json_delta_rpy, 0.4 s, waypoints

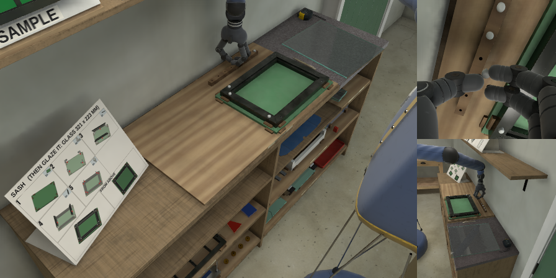R 861 -451 79, 1 0 -100, -99 -15 -1, 3, tips 0 -15 159, 15 12 160, -15 8 159. Base. Camera 162 823 1124, 37 -58 -73, -84 -54 0

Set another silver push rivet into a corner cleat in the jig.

{"arm": {"position": {"x": -142.7, "y": 83.6, "z": 4.2}, "rotation": {"roll": 0.1, "pitch": 0.3, "yaw": -17.4}, "grip": 0.00, "thumb": {"thumb_x": 0.0, "thumb_y": 0.5, "thumb_z": -0.7}, "index": {"index_x": 0.0, "index_y": -1.0, "index_z": -0.2}, "middle": {"middle_x": 0.0, "middle_y": 0.2, "middle_z": 0.0}}}
